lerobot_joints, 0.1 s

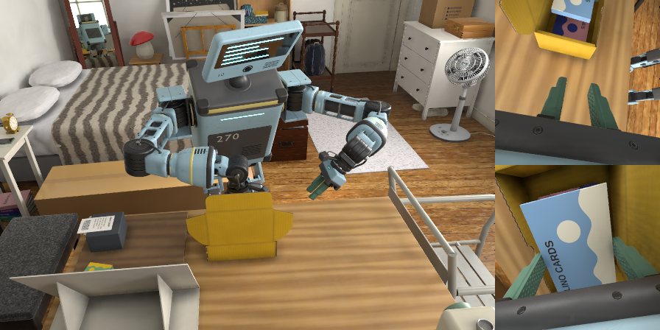R joints 119 29 -96 103 91 -85 -4, 482 -108 908, -1 -1 -100, 98 -21 0, 90. L joints 112 50 -84 98 121 -70 -59, 500 146 979, -13 -63 -76, -98 20 0, 31. Torso joints 407. Base. Camera 1465 -333 1767, -82 22 -54, 28 96 -3
{"right_j1.pos": 118.6, "right_j2.pos": 29.5, "right_j3.pos": -96.4, "right_j4.pos": 103.0, "right_j5.pos": 90.6, "right_j6.pos": -85.2, "right_j7.pos": -4.4, "right_grip.pos": 81, "left_j1.pos": 112.1, "left_j2.pos": 49.7, "left_j3.pos": -84.0, "left_j4.pos": 98.2, "left_j5.pos": 121.1, "left_j6.pos": -69.7, "left_j7.pos": -58.7, "left_grip.pos": 28, "t1.pos": 406.8, "forward.pos": 0.0, "left.pos": 0.0, "turn_left.pos": 0.0}

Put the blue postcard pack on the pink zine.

{"right_j1.pos": 117.8, "right_j2.pos": 29.6, "right_j3.pos": -96.7, "right_j4.pos": 103.1, "right_j5.pos": 89.7, "right_j6.pos": -84.6, "right_j7.pos": -4.3, "right_grip.pos": 79, "left_j1.pos": 112.1, "left_j2.pos": 49.7, "left_j3.pos": -84.0, "left_j4.pos": 98.2, "left_j5.pos": 121.2, "left_j6.pos": -69.7, "left_j7.pos": -58.8, "left_grip.pos": 28, "t1.pos": 406.8, "forward.pos": -0.1, "left.pos": 0.0, "turn_left.pos": 0.0}
